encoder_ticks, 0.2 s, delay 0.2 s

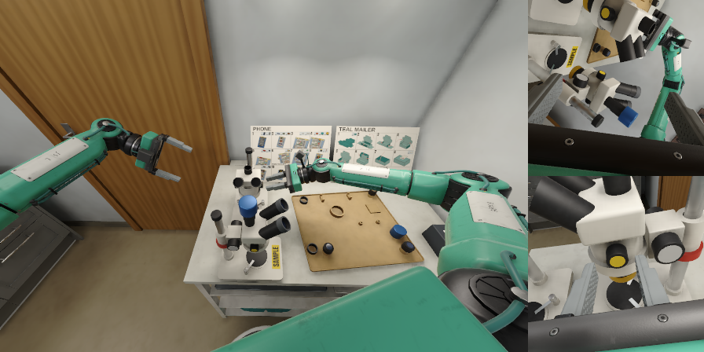R joints 62 63 -83 102 -31 30 -88, 600 -196 195, 30 89 -34, 95 -30 5, 41. L joints 81 37 -78 76 -41 77 -151, 646 95 327, -29 -81 -50, 9 -55 83, 110. Torso joints 714. Base. Camera 135 -26 691, 70 -22 -68, -30 -95 0
2757,2763,1108,3207,1700,2393,1050,41,2972,2469,1160,2911,1582,2923,326,110,714,0,0,2048

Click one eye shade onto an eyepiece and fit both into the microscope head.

2756,2767,1111,3207,1702,2398,1048,41,2972,2469,1160,2911,1582,2923,327,110,714,0,0,2048
